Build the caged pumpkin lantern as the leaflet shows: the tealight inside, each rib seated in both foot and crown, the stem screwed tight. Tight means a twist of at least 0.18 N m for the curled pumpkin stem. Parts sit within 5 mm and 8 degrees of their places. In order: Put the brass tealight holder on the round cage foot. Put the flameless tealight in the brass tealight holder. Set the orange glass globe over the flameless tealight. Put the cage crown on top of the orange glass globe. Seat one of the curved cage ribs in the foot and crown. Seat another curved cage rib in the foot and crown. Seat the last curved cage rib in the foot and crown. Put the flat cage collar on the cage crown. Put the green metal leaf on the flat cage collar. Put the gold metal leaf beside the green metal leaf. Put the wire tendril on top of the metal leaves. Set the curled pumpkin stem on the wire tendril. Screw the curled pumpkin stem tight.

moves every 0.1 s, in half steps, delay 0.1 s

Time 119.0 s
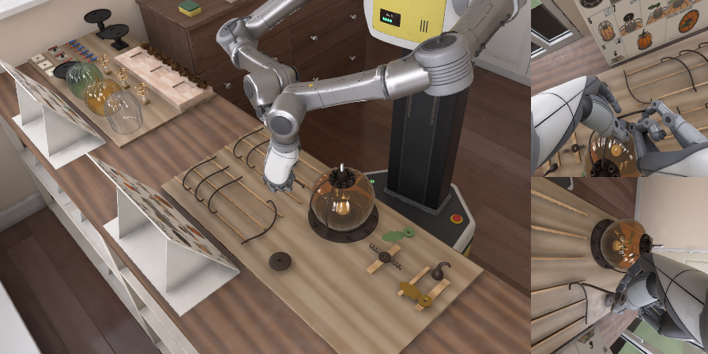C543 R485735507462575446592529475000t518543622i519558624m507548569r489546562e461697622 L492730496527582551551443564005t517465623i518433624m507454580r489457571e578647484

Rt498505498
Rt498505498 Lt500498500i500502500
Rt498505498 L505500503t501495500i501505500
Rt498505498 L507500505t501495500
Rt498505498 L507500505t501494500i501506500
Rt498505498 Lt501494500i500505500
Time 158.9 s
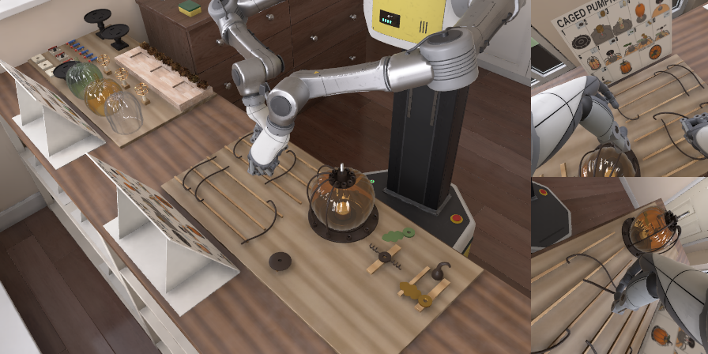C543 R473748546458591496573531440000t519544622i519558624m507547569r489545562e454688646 L482723503516588545572459555025t515478622i517421623m507453580r489457571e580644483

R524480423478476542500t501511495i502490494m500501499r499501499 L505504503500498500500
R520482428475476539500t501511495
R518486435477480535500t501510495
R514490452482484525500t501511495
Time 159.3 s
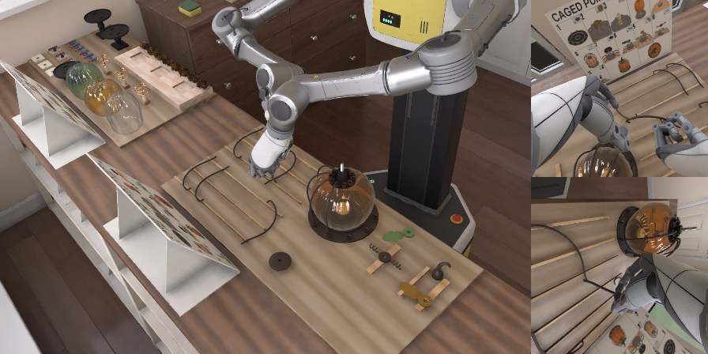C543 R477743529436572474572544446000t519544622i520558624m507549568r489546561e457695633 L482725504515587546572458556025t515478622i517421623m507453580r489457571e580646483

R510494468489488517500 L503498500
R506496485493494511500
Rt501507497i501493497r500501499
Rt501505498i500496498
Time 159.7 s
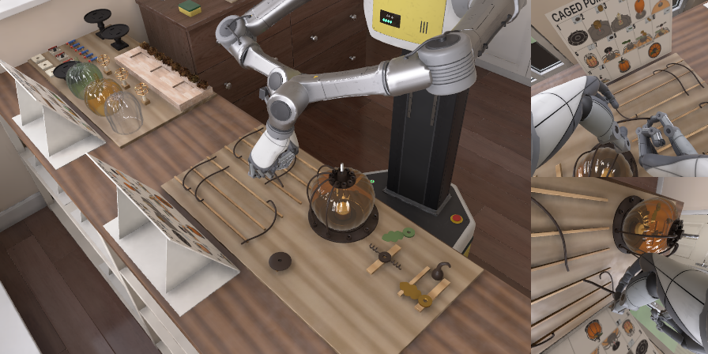C543 R478741520429559462569549448000t519544622i520558624m507549568r488546561e459698628 L482725504515588546572458556025t515478622i517421623m507453580r489457571e580646483

Rm500500501r501500500
Rr500499501
hold
hold
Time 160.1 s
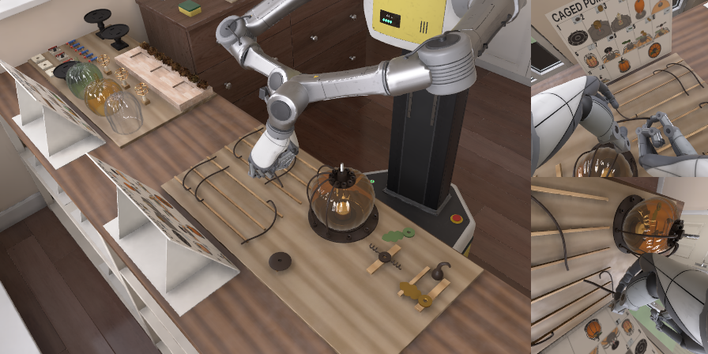C543 R478741520429559462569549447000t519544622i520558624m507549568r489546560e460698629 L482725504515588546572458556025t515478622i517421623m507453580r489457571e580646483

R503500500
hold
hold
hold
R501498502499498496500 L504502502501502504500t500497500i500503500
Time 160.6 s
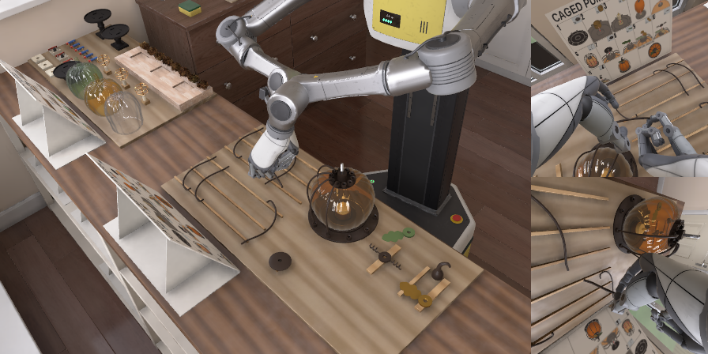C543 R478741520429559462569549448000t519544622i520558624m507549569r488546561e460699629 L482725504515588546572458556025t515478622i517421623m507453580r489457571e580646483

R501496502499496493500 L504508505499506508500t501493500i501507500
R501496502499492490500 L506514508500508513500t501490500i501510500
R503496500500490484500 L506518510502510514500t502489500i501510500
R501496502500492484500m500499501r500500501 L506522508502508514500t500497499i500503499m500500499
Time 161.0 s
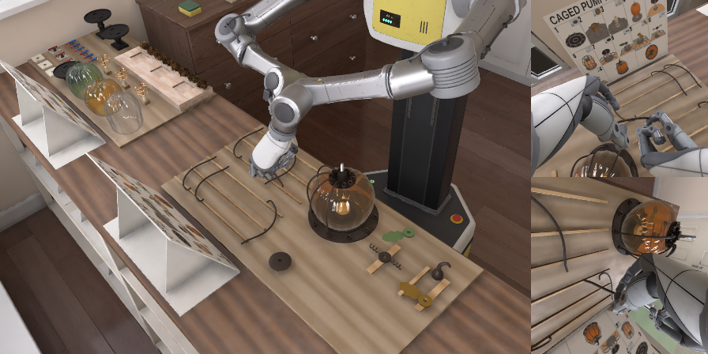C543 R478741520433562459573546450000t519544622i520558624m507549569r488546561e459697630 L482727505512588545576462553016t516473622i517427624m507453580r489457571e582648482

R501496502500494487500t501506497i501495497 L508522509500506513500t500499500i500501500m500499500e508520494
R503498500499496493500m500500499r501500500 L508522512t500498500i500502500
R501498502 L506520513500502503500t500497500i500502500
Rr500501499 L505518512t500493498i501506497m500500497r500500498
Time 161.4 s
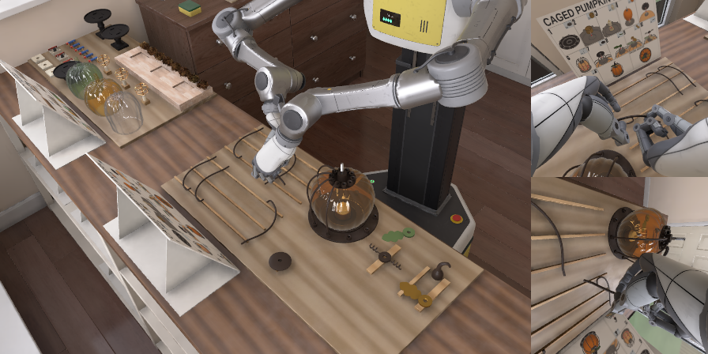C543 R478741520441568456580539453000t519544622i520558624m507548569r489546562e457694633 L483732507507589545581469549010t517468622i518431624m507453580r489457571e585652480

L504512507t500499500i500502500m500501500r501500500
Lt500498500i500503500r500500499
Lt500501501i500498502m500500502r500500501
Li500500501
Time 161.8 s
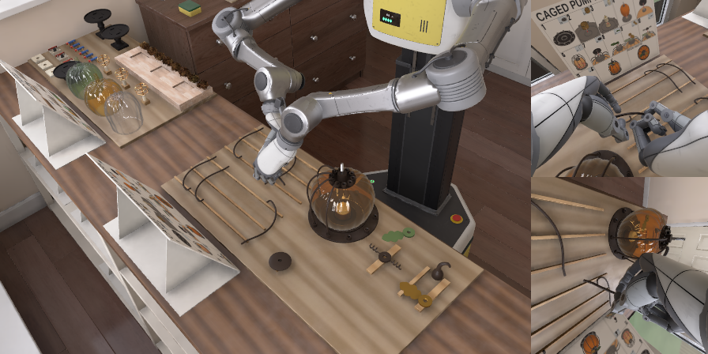C543 R478741520441568456580538453000t519544622i520558624m507549568r489547561e457694633 L483735508507589545582469548004t517464622i518434623m507454579r490457571e584654480

hold
Lt500499500i500502500
L504500502t501496501i501505500
Li501506500
L503500500t501495500
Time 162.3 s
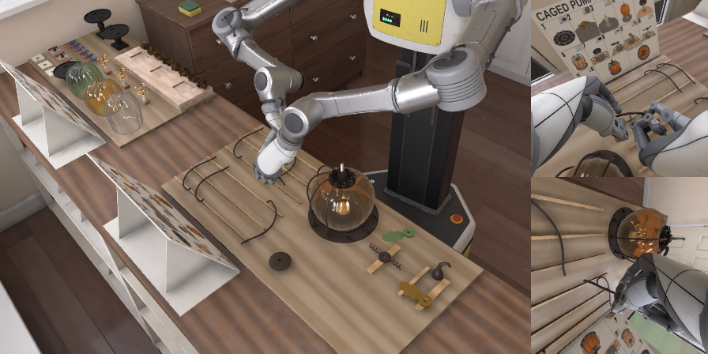C543 R478741520441568456580539453000t519544622i520558624m507549568r489547561e457694633 L483735508507589545582469549001t518462623i519436624m507453580r489457571e584654480

Lt501494500i500506500
Lt501494500i500506500
Lt500499499i500502499
Lt500496497i501505496m500500499r500500499
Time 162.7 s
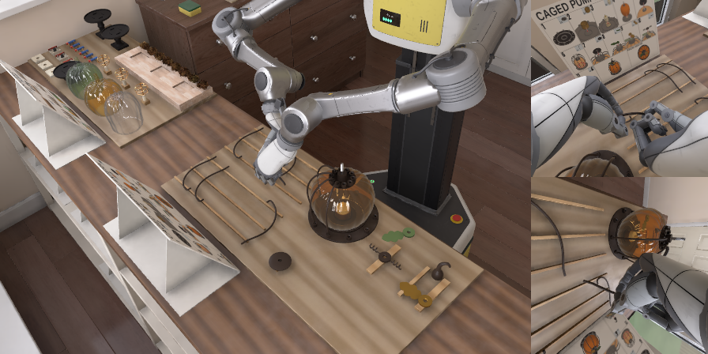C543 R478741520441568456580539453000t519544622i520558624m507549568r489547561e457694633 L483735508507589545582469549000t518458623i519440626m507453580r489457571e584654480

Lt501491496i502509494m500500496r500500497
Lt501489495i502510494
Lt501489496m500500496r500500497
Lt501490496i502510495m500500497r500500497
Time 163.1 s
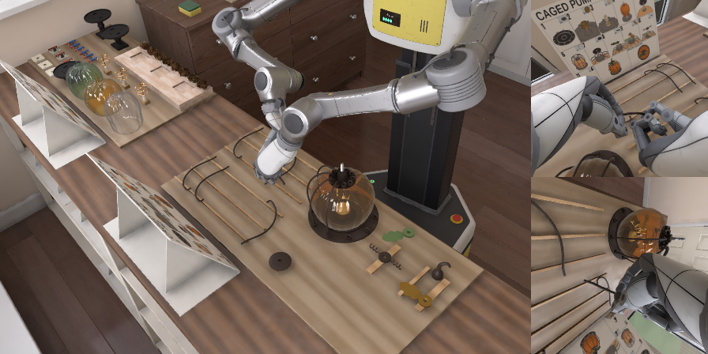C543 R478741520441568456580539453000t519544622i520558624m507549568r489547561e457694633 L483735508507589545582469549000t518457622i519441623m507453577r489457568e584654480

Lt501490496m500500497r500500497
Lt501490496m500500497r500500497
Lt500490497m500500497r500499497
Lt500490497m500500497r500499497
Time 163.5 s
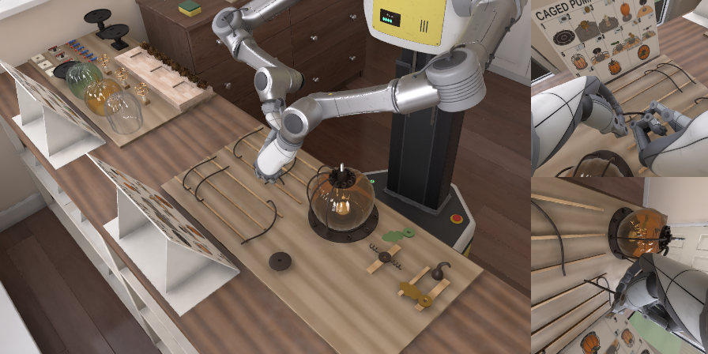C543 R478741520441568456580539453000t519544622i520558624m507549568r489547561e457694633 L483735508507589545582469549000t518457622i520441624m507453573r489457565e584654480

Lm500500497r500502500
Lt502491496r500502501
hold
Lr500502501
hold
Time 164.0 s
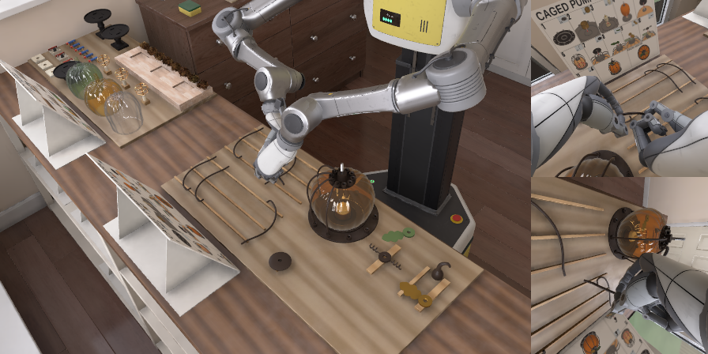C543 R478741520441568456580539453000t519544622i520558624m507549568r489547561e457694633 L483735508507589545582469549000t519457622i520441624m507453570r489459565e584654480

Lr500502501
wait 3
Ri500495498
hold
hold
Rt501503499i501498499
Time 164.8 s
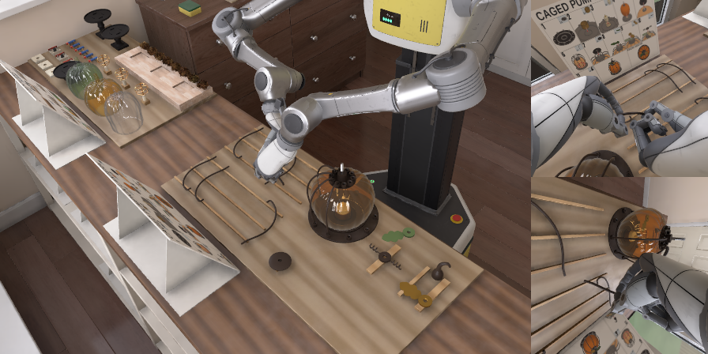C543 R478741520441568456580539453000t519544622i519558624m507549568r489547561e457694633 L483735508507589545582469549000t519457622i520441624m507453570r489460565e584654480

R503498500500500503500t500501500i501500500
Rt500499500i500501500
R504498502500500500500
Rt500498500i500502500
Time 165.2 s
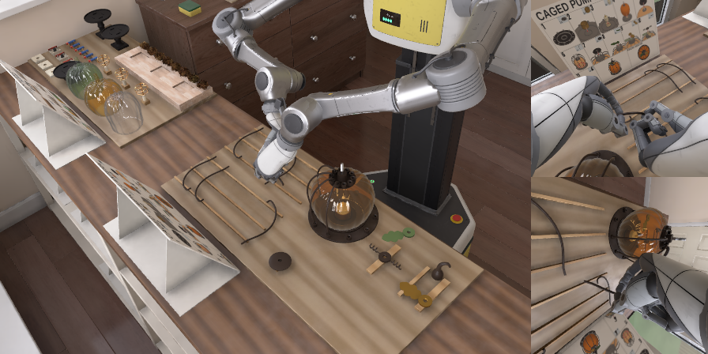C543 R478741520441567456579539453000t518543622i520559624m507549568r489547561e457694633 L483735508507589545582469549000t519457622i520441624m507453570r489460565e584654480

R504496502t500498500i500502500
R511488507t499495500i499505500m500500501
R519478513t499492500i499508500m500499506r500498505
R517474520502500499500m500498508r500499505 L506502500497504500500
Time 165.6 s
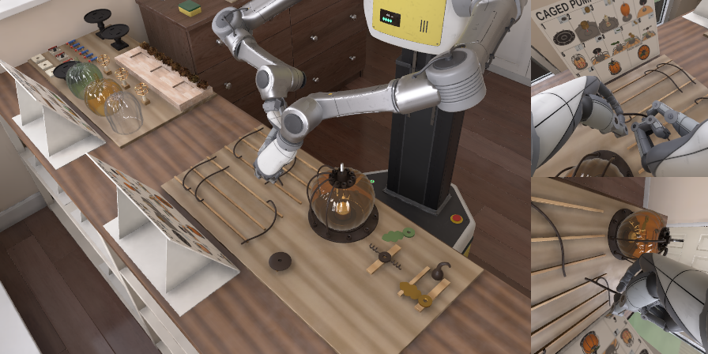C543 R479740521441568456579539453000t518540622i519562624m507548568r489547561e457693633 L483735508507589545582469549000t519457622i520441624m507453570r489460565e584654480

R504476526505500496500t499495500i499504500m500498508r500499506 L512504498490510501500
R476482531508500494500m500500506r500499505 L532492507482516500500
R447490537514502491500m499500504r500498505 L555478519474522501500
R426498542517504489500 L572470533469526500500
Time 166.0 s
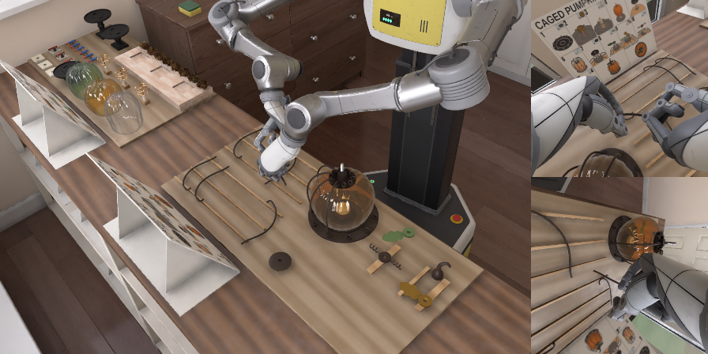C543 R477736527443571459581538455007t517534622i518568624m507547578r489545568e455688637 L487735509511593535586473544000t519457622i520441624m507453570r489460565e586653480

R414500544518504487500m500500502 L580464542465526498500
R408500543518506487500r500500501 L583470555462522498500
R407500542520510486500 L583478564462518498500e498468501
R409496541521516485500 L584494562462522501500e491480505
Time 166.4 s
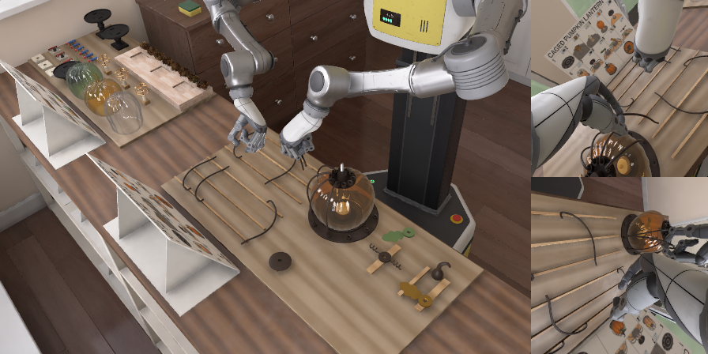C543 R458737537449581471582537457007t517534622i518568624m507546580r489544571e450675645 L504729518514599506593485534000t519457622i520441624m507453570r489460565e592645476

R414490538523522483500 L585508557463528503500
R434482530523532481500 L581522544467530504500
R451474520523542481500 L574528529471528506500
R467486507522546473500 L554530512480522504500
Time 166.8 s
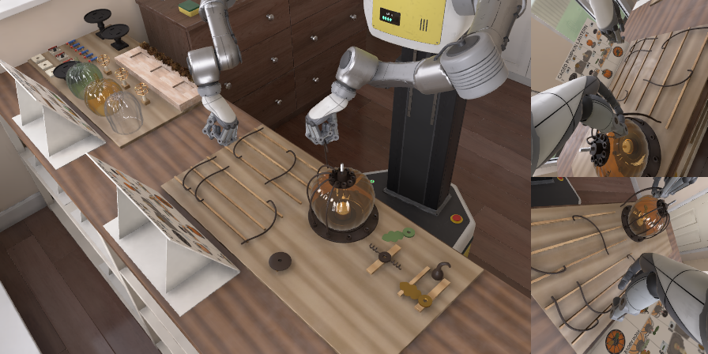C543 R441735546458590494578533446007t517534622i518568624m507547580r489544571e449666645 L521731527508597477598496518000t519457622i520441624m507453570r489460565e591645477

R472504495518544466500 L533526498488514502500e506518495
R465530490514534457500 L516516494
R457552489508526454500
R457570492504520455500
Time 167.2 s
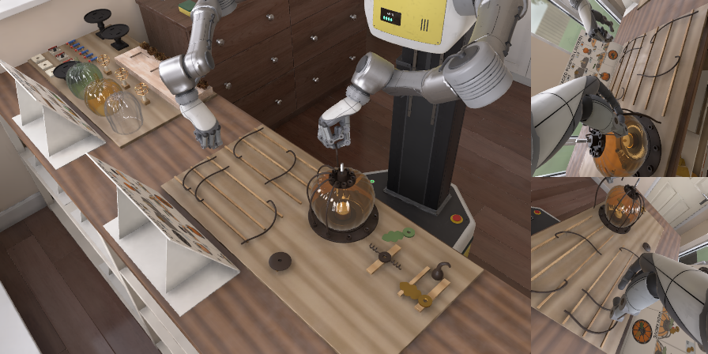C543 R434739545486598515567520429007t517534622i518568624m507547580r489544571e449667637 L527735527504595469600499510000t519457622i520441624m507453570r489460565e593650476

R461582497500516460500
R473586502498512470500 L503498500
R488580505499508480500
R499562508499504490500
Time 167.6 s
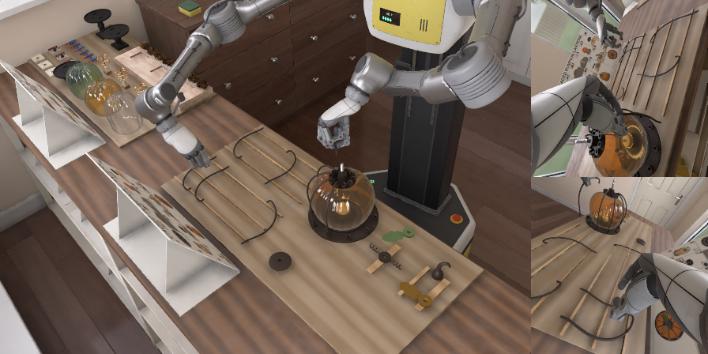C543 R427757544517597515562502422007t517534622i518568624m507547580r489544571e454680619 L526735527504595469600498510000t519457622i520441624m507453570r489460565e593650476

R505542509
R505520506
hold
hold
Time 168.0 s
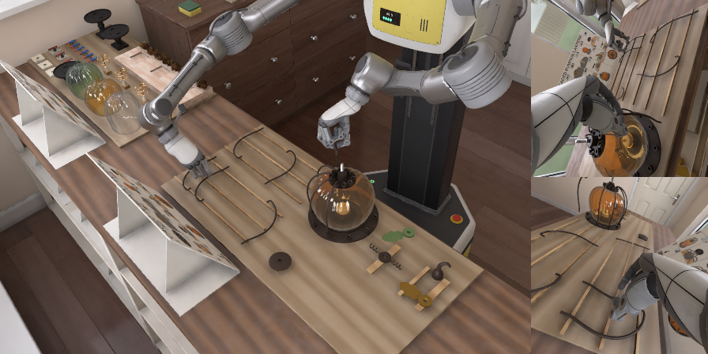C543 R427765545520597515562499421007t517534622i518568624m507547580r489544571e458686612 L527735527504595469600498510000t519457622i520441624m507453570r489460565e593650476

hold
hold
hold
R505494503
R507492502
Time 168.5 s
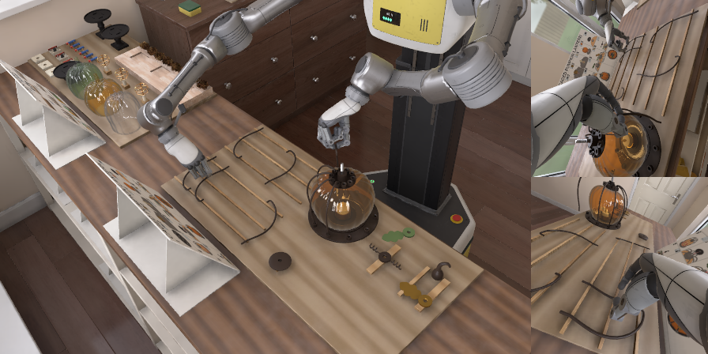C543 R427765545519597515562500421007t517534622i518568624m507547580r489544571e458685612 L527735527504595469600498510000t519457622i520441624m507453570r489460565e593650476

hold
R504496502
L502500499
R504498502
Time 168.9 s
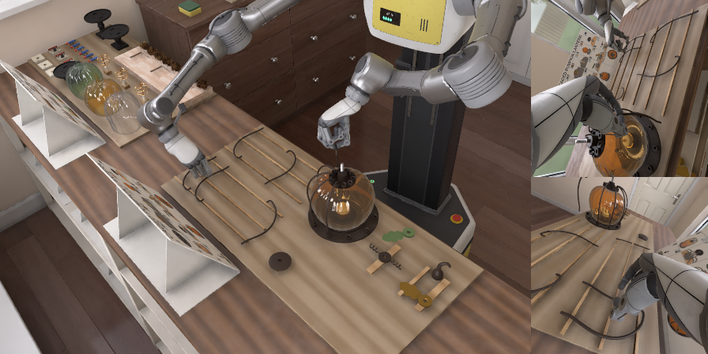C543 R427764545519597515562500421007t517534622i518568624m507547580r489544571e458685613 L527735527504595469600498510000t519457622i520441624m507453570r489460565e593650476

R507504502 L502500493500498503500
R508510504 L504500486497496505500
R511520504 L505504472496494508500
R512528505 L504506465496492511500
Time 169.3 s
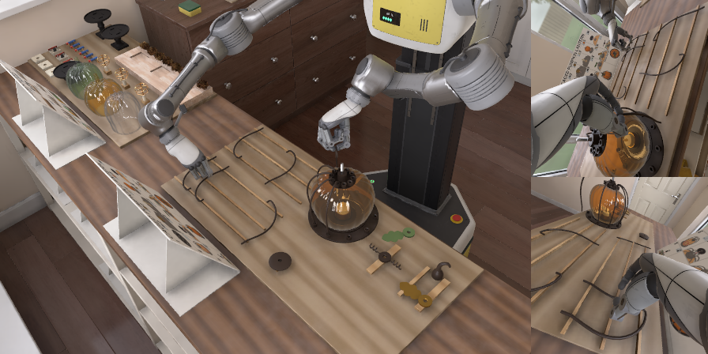C543 R428767546519597515562500421007t517534622i518568624m507547580r489544571e458686612 L526736524503595468599501512000t519457622i520441624m507453570r489460565e594651475

R510524505 L506508466496494508500
R508516504 L504508473498496504500
R508506504 L503504485
R505500503 L504500492498500501500
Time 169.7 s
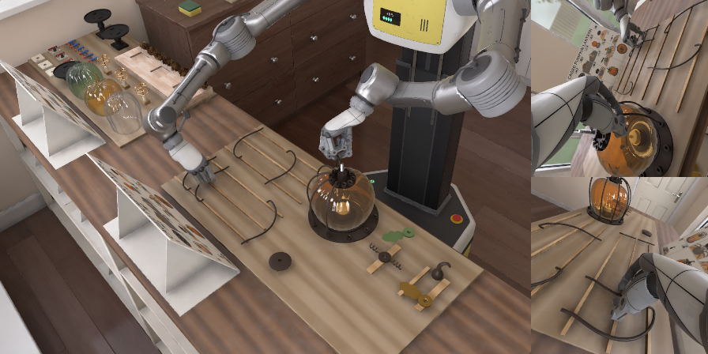C543 R429772546520597515562500421007t517534622i518568624m507547580r489544571e460689610 L527738518500594467599506516000t519457622i520441624m507453570r489460565e599654473

L503498497498500501500
hold
hold
L503500500500498500500
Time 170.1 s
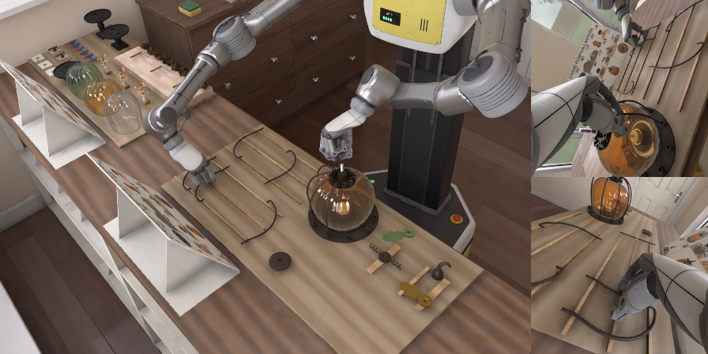C543 R429772546519597515562500421007t517534622i518568624m507547580r489544571e460689610 L527738517499594466599507516000t519457622i520441624m507453570r489460565e600654473

L503502500500496500500e494500502
L504506502e494502502
L504510502500498500500
L503512500
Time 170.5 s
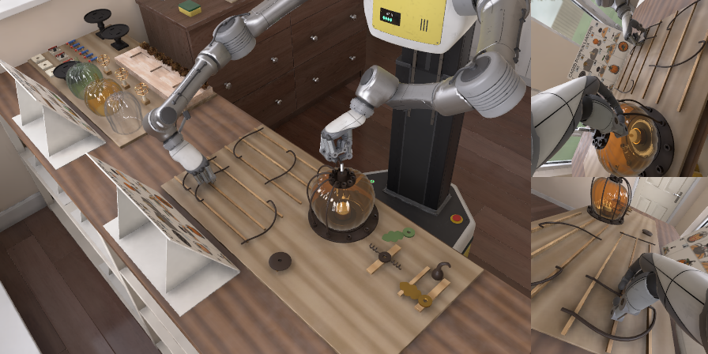C543 R429772546519597515562500421007t517534622i518568624m507547580r489544571e460689610 L527739517500594466598506518000t519457622i520441624m507453570r489460565e599654473

L503510500
L503508500
hold
hold
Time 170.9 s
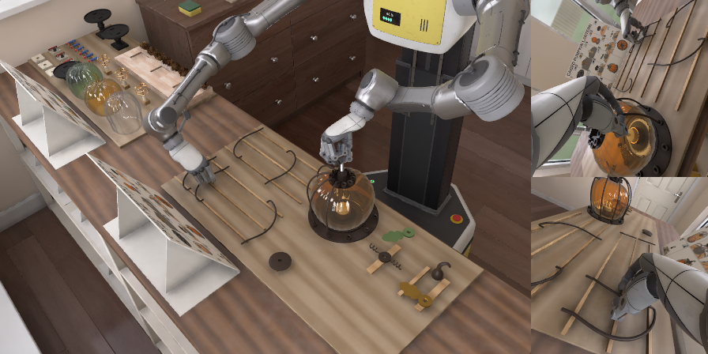C543 R429772546519597515562500421007t517534622i518568624m507547580r489544571e460689610 L527741517500594466598506518000t519456622i520441624m507453570r489460565e599656474

hold
Rt501503500i501496500 L503500500t501496498i501505497r500501501
Rt501505500i501495500 Lt500499500i500501500r500500501
Ri501495500 Lt500501500i500499500r500499500
Rt501505500i500495500 Lr500499499
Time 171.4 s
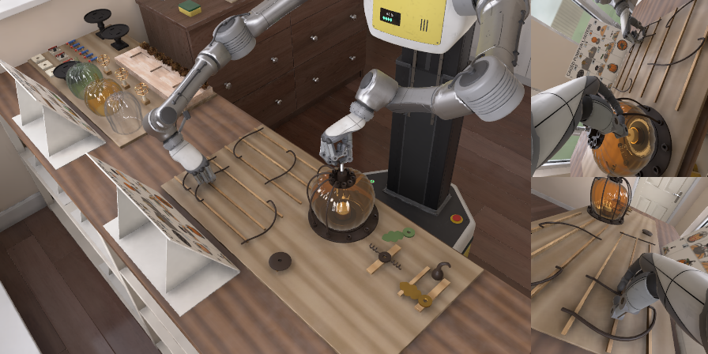C543 R429772546519597515562500421002t517537622i519565624m507547580r489544571e460689610 L527742517500594466598506518000t518457622i520441624m507453570r489460566e599657474

Rt501505500i500495500 L504498502t500501500i500499500
Rt501505500i500495500 L503494503t500501500i500499500
Rt501505500i501495500 L502482506t499505500i499495500m500500501
Rt500501500i500499499 L501468510t498509500i498491499m500500505r500499503
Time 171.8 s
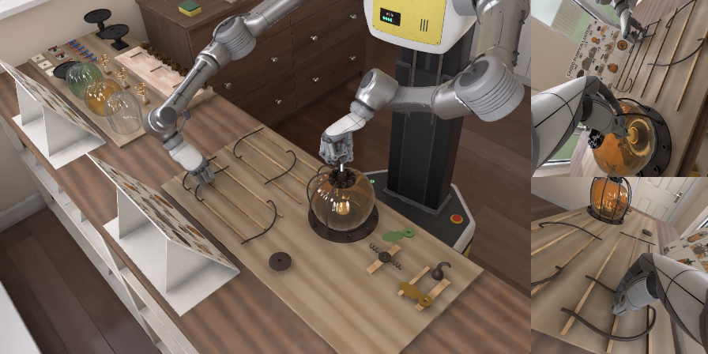C543 R429772546519597515562500421000t518542622i519560624m507547580r489544571e460689610 L527741517500594466598506518000t518459622i520439624m507453570r489460565e599657474

Rt500504498i501495497m500500499r501500499 L492454509504498499500t498511500i498489499m500500507r500498504e493462501
R505494503t501508496i502492495m500500496r500500497 L477444504513494497500t498512500i498489500m500500507r500498504e496444501
R505482503t501510495i502490494 L454448486526490494500t498512500i498490500m500500506r500498503e504440499
R506468500501500502500t501507498i501495498m500500496r500500497e489482515 L436458470535486492500i499493500r500499502
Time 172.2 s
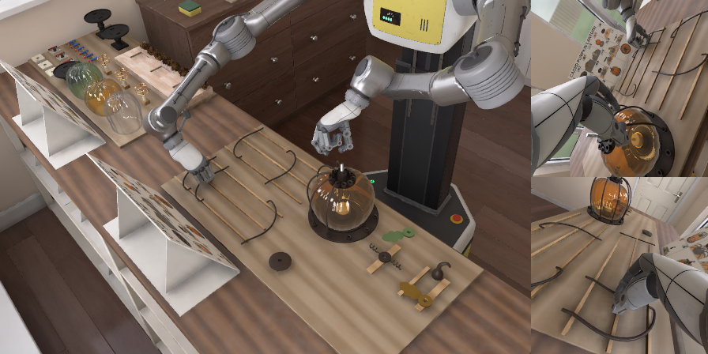C543 R429772546519597515562500421000t518543622i520557623m507547578r489544569e460689611 L523731518503596473598503521016t516472622i518426623m507453577r489458569e598649474

R518452493500498506500t501508497i501494497m500500497r500500497e480474541 L426464463540484492500r500499502
R537444485496496511500t501509497i501493497m500500497r500500497e476472562 L424468457545482494500i500498500
R566452479494494521500t501510496i501491496m500500497r500500497 L426472455546482495500
R588462470490490529500 L424472454544484497500
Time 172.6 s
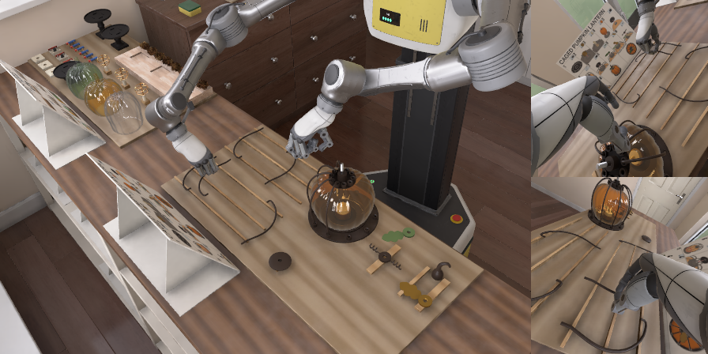C543 R434762544512598514563504423000t519544622i520558623m507547574r489544566e455684621 L507725511511599505594488532025t515478622i517421623m507453580r489457571e598639474

R598474467489486533500t501511495m500500497r500501497 L424476454543484498500
R599480466489484533500 L427480457543482501500
R600480470489482533500t501511495i502491495m500500497r500501497 L438492466537484503500
R600476473487478534500 L452506480528488502500
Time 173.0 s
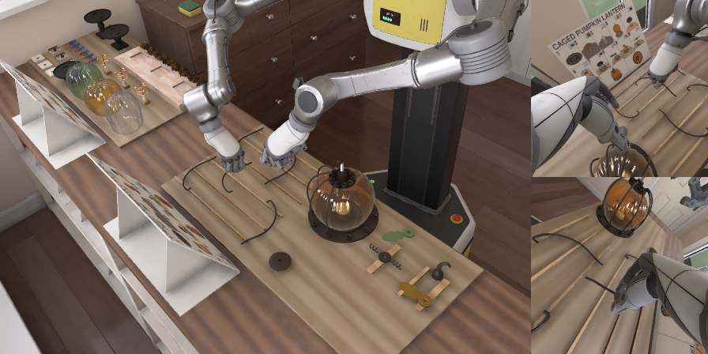C543 R453757537486599507569515429000t518544622i519557623m507547571r489545562e452680632 L490720503510592538589475537025t515478622i517420623m507453580r489457571e593637477

R594470475486478536500t501511495m500501498r500501498 L473518496518492500500
R590466476485478539500 L491524508508494501500
R585464473482482541500 L502516509
R574462466476486543500 L504504505500500503500
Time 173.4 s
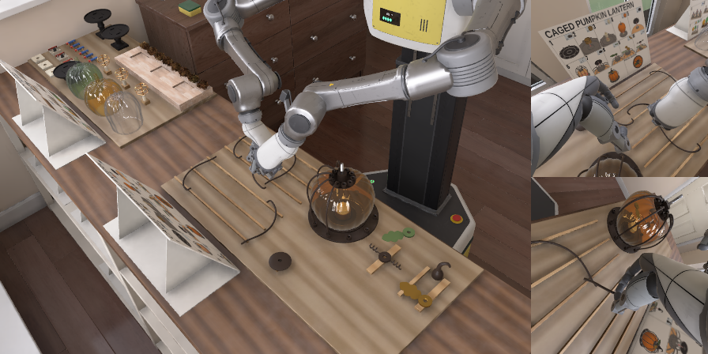C543 R472750531458591493573529438000t519544622i520557624m507548568r489546560e452681632 L484724503508586550587470538025t515478622i517420623m507453580r489457571e588644478

R558464464475494542500
R546468464475500539500
R529476470479502531500
R517484480486502520500
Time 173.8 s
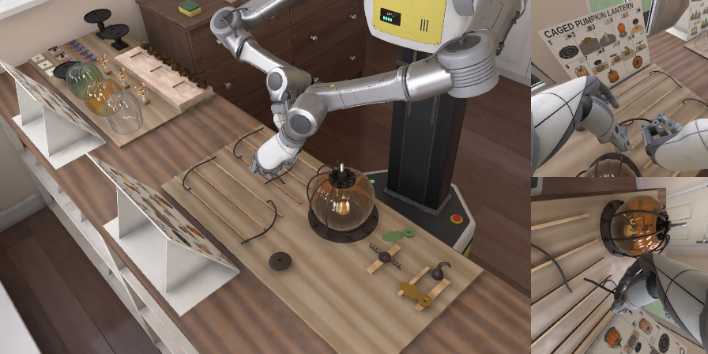C543 R483742522435572476566537435000t519544622i520557624m507548568r489546560e456690626 L484724503507587550588471538025t515478622i517420623m507453580r489457571e588645478

R508492491493502511500
R503496497
R503498500498500501500
hold
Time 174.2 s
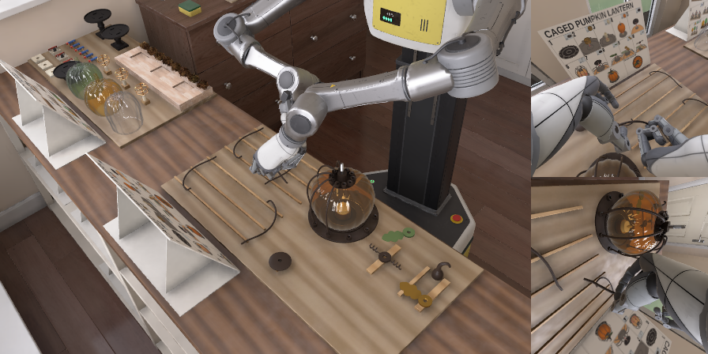C543 R484740520430566474562539432000t518544622i520557624m507548568r489546560e459694623 L484724503507587549588471538025t515478622i517420623m507453580r489457571e588645478

hold
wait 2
R500500500
hold
R500500500 L503498503
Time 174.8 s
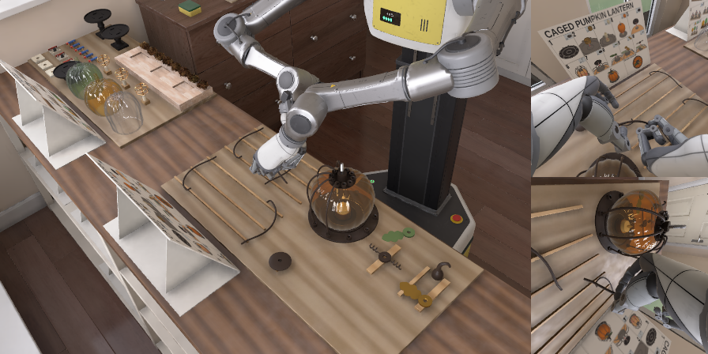C543 R484741520430566473562538432000t518544622i520557624m507548568r489546560e459694624 L484724503507587549588471538025t515478622i517420623m507453580r489457571e588645478

hold
hold
hold
L504502502501500502500t500497500i500503500
L507508502504500505500t501493500i500507500
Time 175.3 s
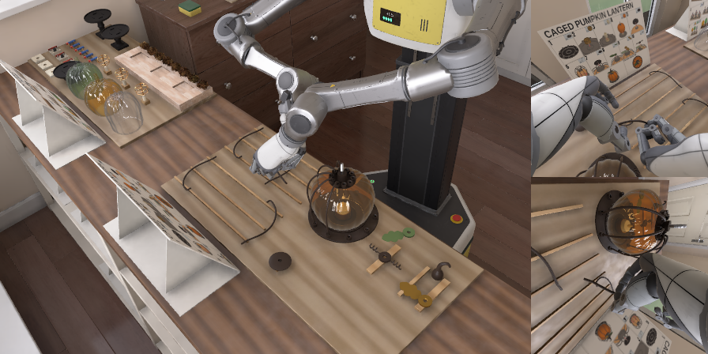C543 R483741520430566473562538432000t518544622i520557624m507548568r489546560e459694624 L484724504507587550588471538025t515478622i517420623m507453580r489457571e588645478

L508516501505500509500t502490500i501510500e510520494
L508520501508502512500t502489500i501511500e510522494
Rt503512495i501492496m500501499r500501500 L507520505508502512500t500497499i500503499r500500499e513528494
L506520508506500508500t500501500i500501500r499500500e512536495
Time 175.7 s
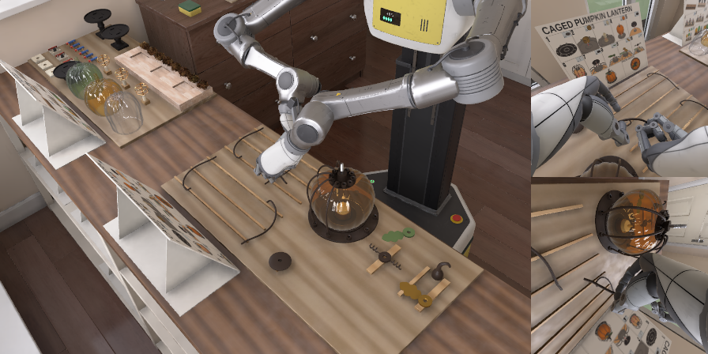C543 R483741520430566473562538432000t519544622i520557624m507548568r489546560e459694624 L485728504502585553590475536009t517467622i518431624m507453580r489457571e591648477

L505520512504500505500t500499500i500502500r500500501e500528500
L504520515t500498500i500502500r500500501
L504516515t500494499i501506498m500500498r500500498
L503510510t500499500i500501500m500500501r500500499
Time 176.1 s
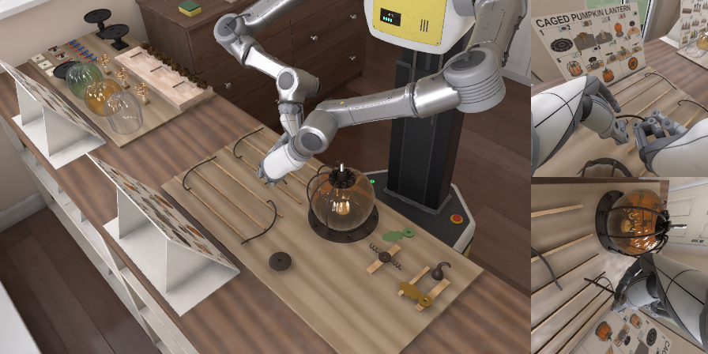C543 R483741520430566473562538432000t519544623i520558624m507549567r489547560e459694624 L485733506500583555591477535008t517467622i518433623m507453580r489457572e592653476

Li500501500m500500501
Lt500496499i501504499m500500499r500500499
Lt500501500i500500501m499500500r500500501
Lt500497499i500503499m499500499r500500499
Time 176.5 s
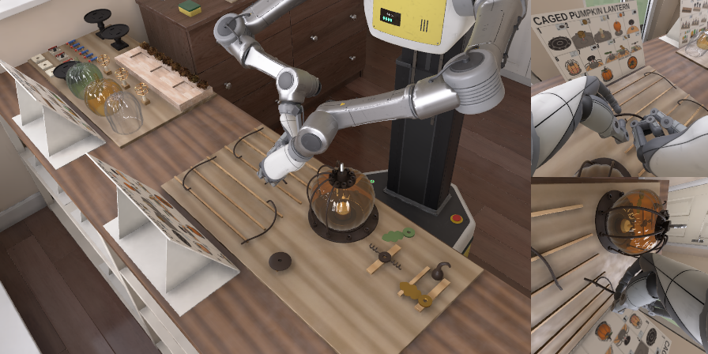C543 R483741520430566473562538432000t519544623i520558624m507549567r489547560e459694624 L485734507500583555591477535003t517464621i519436622m507453579r489457570e592654476

L503500503t500501501i500499501m500500502r500500501
Lt500497501i500503501
L501500502i500503501
Lt500496500i500504500
Lt501496500i501505500
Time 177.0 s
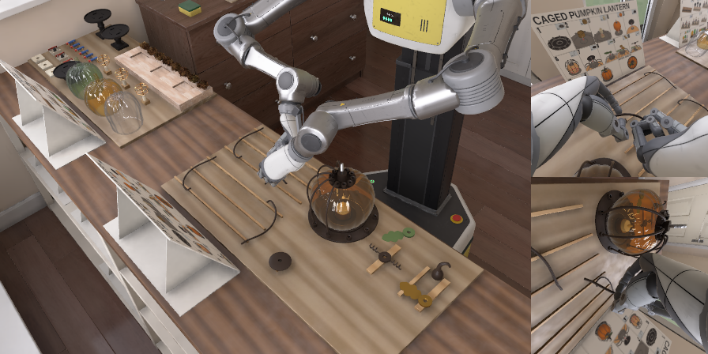C543 R483741520430566473562538432000t519544623i520558624m507549567r489547560e459694624 L485734507500583555591477535001t518462622i519437624m507454580r489457571e592654477

Lt501496500i501505500
Lt501496501i501505500
Lt500499499i500502498
Lt501495497i501506496m500500497r500500498
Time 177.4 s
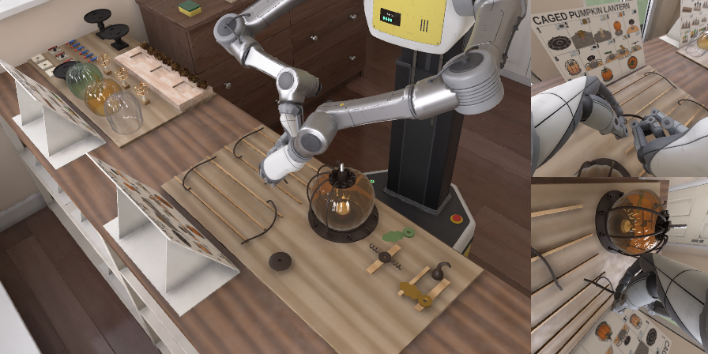C543 R483741520430566473562538432000t519544623i520558624m507549567r489547560e459694624 L485734507500583555591477535000t518459623i520441625m507453580r489457571e592654477

Rt504512494 Lt501491496i502510494r500500497
Lt501490496m500500496r500500497
Lt501490497m500500496r500500497
Lt501490497r500500497
